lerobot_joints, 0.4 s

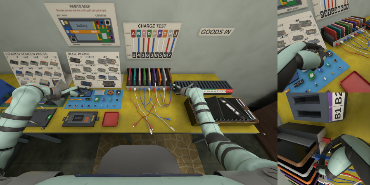R joints 23 22 2 72 81 -61 138, 604 -256 889, 75 65 7, 9 1 -100, 3, tips 14 29 90, 16 49 92, 6 38 52. L joints 2 53 10 116 107 -82 41, 395 300 1010, -12 -56 -82, -98 20 0, 0, tips 28 -66 79, 24 -92 102, 5 -34 54. Torso joints 318. Base. Head 0 49. Camera 98 0 1441, 62 0 -79, 0 -100 0
{"right_j1.pos": 23.4, "right_j2.pos": 22.3, "right_j3.pos": 1.8, "right_j4.pos": 71.6, "right_j5.pos": 81.5, "right_j6.pos": -61.2, "right_j7.pos": 138.0, "right_grip.pos": 3, "right_thumb_x.pos": 13.8, "right_thumb_y.pos": 28.6, "right_thumb_z.pos": 90.3, "right_index_x.pos": 15.9, "right_index_y.pos": 49.1, "right_index_z.pos": 92.2, "right_middle_x.pos": 5.6, "right_middle_y.pos": 38.4, "right_middle_z.pos": 52.0, "left_j1.pos": 1.9, "left_j2.pos": 52.7, "left_j3.pos": 9.7, "left_j4.pos": 116.2, "left_j5.pos": 106.6, "left_j6.pos": -81.9, "left_j7.pos": 41.3, "left_grip.pos": 0, "left_thumb_x.pos": 27.8, "left_thumb_y.pos": -65.6, "left_thumb_z.pos": 79.0, "left_index_x.pos": 24.1, "left_index_y.pos": -92.4, "left_index_z.pos": 102.0, "left_middle_x.pos": 4.7, "left_middle_y.pos": -33.7, "left_middle_z.pos": 53.8, "t1.pos": 318.4, "forward.pos": 0.0, "left.pos": 0.0, "turn_left.pos": 0.0, "pan.pos": -0.2, "tilt.pos": 48.7}

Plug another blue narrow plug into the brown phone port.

{"right_j1.pos": 23.9, "right_j2.pos": 21.7, "right_j3.pos": 1.6, "right_j4.pos": 71.5, "right_j5.pos": 79.0, "right_j6.pos": -59.9, "right_j7.pos": 141.4, "right_grip.pos": 0, "right_thumb_x.pos": 15.1, "right_thumb_y.pos": 37.0, "right_thumb_z.pos": 86.4, "right_index_x.pos": 17.1, "right_index_y.pos": 40.4, "right_index_z.pos": 87.2, "right_middle_x.pos": 5.6, "right_middle_y.pos": 38.4, "right_middle_z.pos": 51.9, "left_j1.pos": 1.9, "left_j2.pos": 52.7, "left_j3.pos": 9.7, "left_j4.pos": 116.2, "left_j5.pos": 106.6, "left_j6.pos": -81.9, "left_j7.pos": 41.3, "left_grip.pos": 0, "left_thumb_x.pos": 27.8, "left_thumb_y.pos": -65.6, "left_thumb_z.pos": 79.0, "left_index_x.pos": 24.1, "left_index_y.pos": -92.0, "left_index_z.pos": 102.4, "left_middle_x.pos": 4.7, "left_middle_y.pos": -34.2, "left_middle_z.pos": 53.5, "t1.pos": 318.4, "forward.pos": 0.0, "left.pos": -0.2, "turn_left.pos": 0.0, "pan.pos": -0.1, "tilt.pos": 48.7}
